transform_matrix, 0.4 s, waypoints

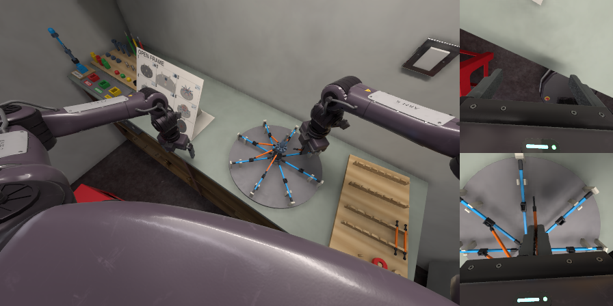R 546 -174 890, 2 -5 -100, -88 -47 1, 4. L 436 334 828, 0 0 -100, 0 -100 0, 110. Base. Camera 122 20 1482, 49 13 -86, 26 -96 0
right matrix: 0.472 -0.882 0.018 0.546 -0.880 -0.472 -0.047 -0.174 0.050 0.006 -0.999 0.890; gripper: 0.004
left matrix: 1.000 0.000 -0.001 0.436 0.000 -1.000 -0.002 0.334 -0.001 0.002 -1.000 0.828; gripper: 0.110
base: 0.000 0.000 0.000

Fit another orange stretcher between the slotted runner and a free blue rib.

right matrix: 0.408 -0.913 -0.002 0.564 -0.913 -0.408 0.000 -0.147 -0.001 0.002 -1.000 0.874; gripper: 0.000
left matrix: 1.000 0.000 0.000 0.436 0.000 -1.000 -0.001 0.333 0.000 0.001 -1.000 0.828
